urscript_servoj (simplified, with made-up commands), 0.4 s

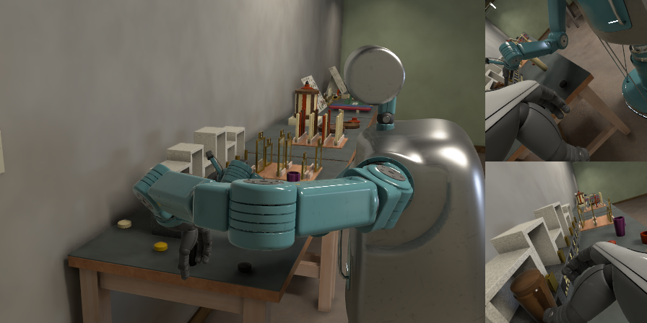R joints 46 4 -30 99 -45 -102 127, 633 -240 149, 85 -14 -50, -16 -99 0, 58, tips 15 10 125, 21 83 125, 4 83 125. L joints 122 66 -115 105 131 -65 -68, 442 257 142, 0 -1 -100, 8 100 -1, 61, tips 15 -8 124, 21 -85 125, 4 -84 125. Torso joints 238. Base. Camera 45 1150 612, 30 -92 -25, -95 -32 1
right: servoj([0.7956, 0.0774, -0.5257, 1.7251, -0.7853, -1.7880, 2.2198])
right: rq_move(100)
right: set_thumb([0.015, 0.010, 0.125])
right: set_index([0.021, 0.083, 0.125])
right: set_middle([0.004, 0.083, 0.125])
left: servoj([2.1288, 1.1516, -2.0033, 1.8398, 2.2908, -1.1339, -1.1806])
left: rq_move(92)
left: set_thumb([0.015, -0.008, 0.124])
left: set_index([0.021, -0.085, 0.125])
left: set_middle([0.004, -0.084, 0.125])
set_torso([0.238])
set_base([0.000, 0.000, 0.0000])

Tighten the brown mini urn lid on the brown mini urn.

right: servoj([0.7578, 0.1040, -0.5581, 1.7553, -0.8348, -1.6857, 2.3158])
right: set_thumb([0.015, 0.010, 0.124])
left: set_index([0.021, -0.084, 0.125])
left: set_middle([0.004, -0.085, 0.125])
set_base([0.000, 0.000, 0.0001])
